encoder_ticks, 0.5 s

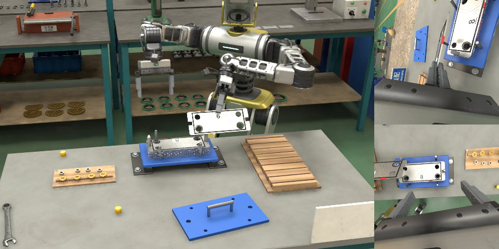R joints 107 13 -91 50 101 -87 -10, 608 -74 264, 22 17 -96, 74 -67 5, 110. L joints 92 35 -88 123 42 -99 23, 492 128 192, 75 17 -63, -52 -42 -74, 3. Torso joints 403. Base. Camera 2046 847 1002, -78 -43 -45, -48 88 1
3271,2192,1015,2615,3198,1057,1934,110,3092,2450,1046,3449,2530,916,2304,3,403,0,0,2048

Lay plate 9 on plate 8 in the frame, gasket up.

3271,2192,1016,2616,3198,1056,1934,110,3050,2185,877,3226,2265,867,2346,0,403,0,0,2048
